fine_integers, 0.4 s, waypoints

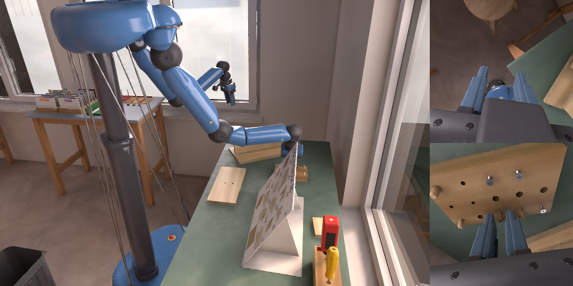R 605 -290 854, 25 30 -92, -76 65 0, 17. L 593 262 1003, 20 2 -98, 3 -100 -1, 39. Base. Camera -265 -1304 1648, 38 81 -46, 89 -45 -6
60513,-28995,85422,-11555,25156,2352,1664,59254,26180,100275,-31084,-479,-3193,3939,0,0,0

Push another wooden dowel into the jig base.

60513,-28995,84822,-11658,25058,2461,1664,59306,26108,100250,-31083,-479,-3201,3939,13,-9,9
